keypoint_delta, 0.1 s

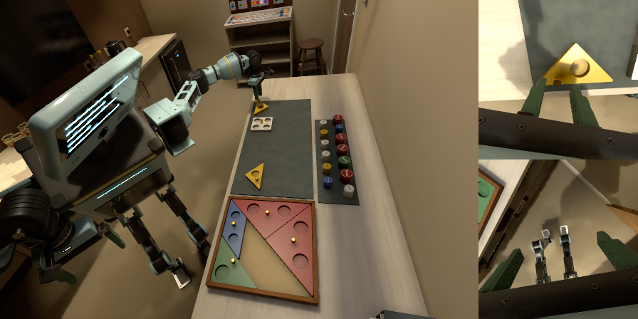R -431 494 213, 0 100 0, -78 0 -63, 110. L -11 691 1171, 1 100 -1, -46 -1 -89, 36. Base. Camera 767, -12 70 70, 98 17 0

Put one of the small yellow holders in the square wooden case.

R500500500 L500503501500501500500501500 B500500500
